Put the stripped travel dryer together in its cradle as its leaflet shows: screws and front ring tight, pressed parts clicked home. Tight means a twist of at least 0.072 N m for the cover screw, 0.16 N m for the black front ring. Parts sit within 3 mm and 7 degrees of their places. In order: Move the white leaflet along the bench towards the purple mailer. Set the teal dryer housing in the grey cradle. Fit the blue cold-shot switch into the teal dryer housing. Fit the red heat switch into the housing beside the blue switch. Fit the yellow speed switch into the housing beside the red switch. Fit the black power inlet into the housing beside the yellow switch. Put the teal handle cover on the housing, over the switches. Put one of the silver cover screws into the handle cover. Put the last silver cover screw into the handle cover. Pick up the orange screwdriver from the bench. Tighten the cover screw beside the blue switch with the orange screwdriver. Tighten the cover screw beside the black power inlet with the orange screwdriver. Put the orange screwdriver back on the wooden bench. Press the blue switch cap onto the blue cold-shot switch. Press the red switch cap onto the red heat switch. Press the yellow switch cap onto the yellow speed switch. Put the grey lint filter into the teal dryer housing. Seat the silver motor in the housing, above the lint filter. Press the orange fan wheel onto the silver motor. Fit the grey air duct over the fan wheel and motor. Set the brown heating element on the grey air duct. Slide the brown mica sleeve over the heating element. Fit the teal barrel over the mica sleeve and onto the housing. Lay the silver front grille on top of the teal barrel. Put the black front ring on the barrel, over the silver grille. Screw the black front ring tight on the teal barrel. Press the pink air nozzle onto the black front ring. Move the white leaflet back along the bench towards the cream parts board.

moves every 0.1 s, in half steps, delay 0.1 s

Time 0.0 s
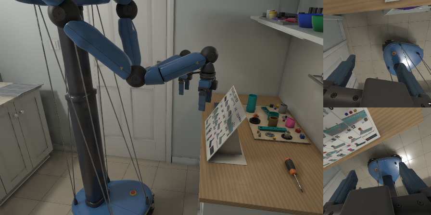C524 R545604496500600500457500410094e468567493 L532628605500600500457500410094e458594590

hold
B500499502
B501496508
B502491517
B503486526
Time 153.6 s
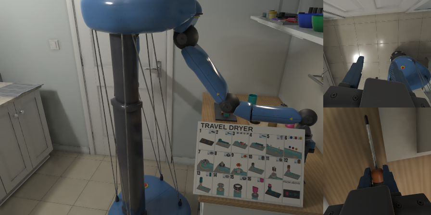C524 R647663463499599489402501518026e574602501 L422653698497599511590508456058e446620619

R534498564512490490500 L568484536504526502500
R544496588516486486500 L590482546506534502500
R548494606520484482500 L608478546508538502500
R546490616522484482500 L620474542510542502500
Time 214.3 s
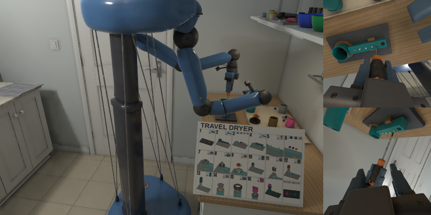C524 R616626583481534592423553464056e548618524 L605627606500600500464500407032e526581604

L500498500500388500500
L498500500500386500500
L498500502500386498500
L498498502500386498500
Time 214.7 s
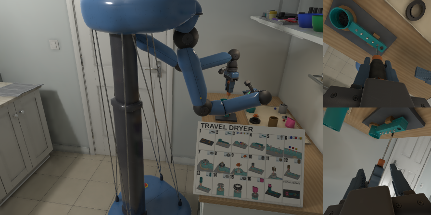C524 R616626583481534592423553464056e548618524 L605627606500600500548500412031e526581604

L498498502498388500500
L498498500498388500500
L498498500500386500500
L498500498500386500500
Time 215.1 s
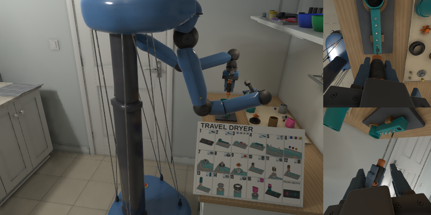C524 R616626583481534592423553464056e548618524 L605627606500600500598500480031e526581604

L498498498500388500500
L498500500500396500500
L500506500500434500500
L500514500
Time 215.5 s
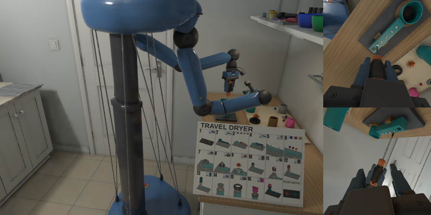C524 R616626583481534592423553464056e548618524 L605628606500600500587500549032e526582604

L500510500
L498504500500500500500
hold
hold
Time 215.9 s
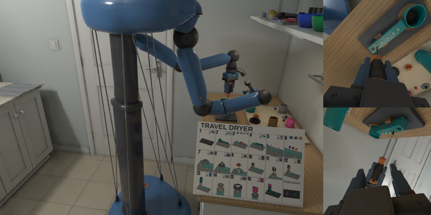C524 R616626583481534592423553464056e548618524 L605629606500600500586500550031e525582604

L500502500500550500500
L500502500500598500500
L500502500500614500500
L502502500500616500500
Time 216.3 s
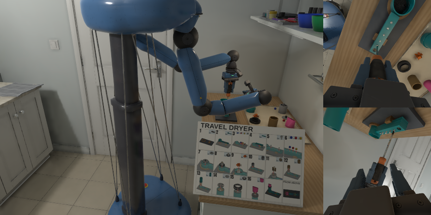C524 R616626583481534592423553464056e548618524 L605629606500600500600500494031e525582604

L502502500500616500500
L500502500500618500500
L500502500500618500500
L500502498502616500500
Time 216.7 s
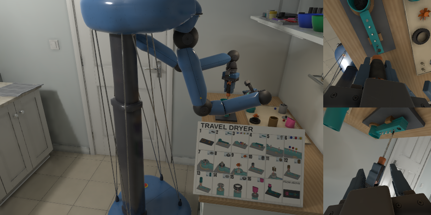C524 R616626583481534592423553464056e548618524 L605629606500600500559499419031e526582604

L500502498502616500500
L500502500500616500500
L500502500500616500500
L500502498500616500500
